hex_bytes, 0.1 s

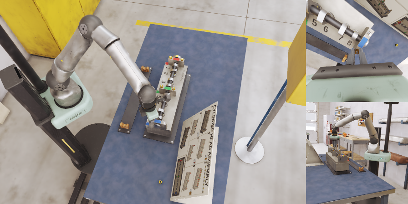R -95 1168 594, 0 100 0, 37 0 -93, 12. Base. Camera 1347, -6 86 51, 100 7 0

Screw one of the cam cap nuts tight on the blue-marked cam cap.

800800800808801850FFF800800800
